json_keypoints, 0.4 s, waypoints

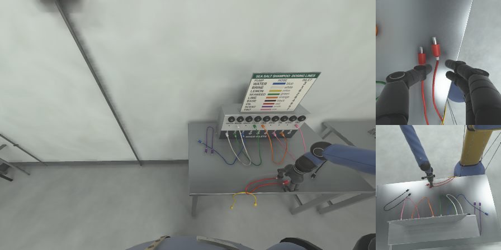R 478 -649 888, 1 -2 -100, -100 -9 -1, 30, tips 0 -26 176, 15 24 178, -15 29 178. Base. Camera 137 -13 1749, 73 -1 -68, -1 -100 -1
{"arm": {"points": [476.9, -646.4, 1008.4, 502.8, -646.5, 888.6, 452.8, -651.1, 888.3], "thumb": [0.0, -25.8, 176.4], "index": [15.2, 24.4, 178.1], "middle": [-15.2, 29.4, 178.3]}, "base": [0.0, 0.0, 0.000]}

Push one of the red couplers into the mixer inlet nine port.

{"arm": {"points": [475.6, -627.1, 1055.0, 500.9, -627.2, 935.1, 451.7, -631.9, 934.9], "index": [15.2, 24.2, 178.0], "middle": [-15.2, 24.9, 178.4]}, "base": [-0.1, 0.7, 0.000]}
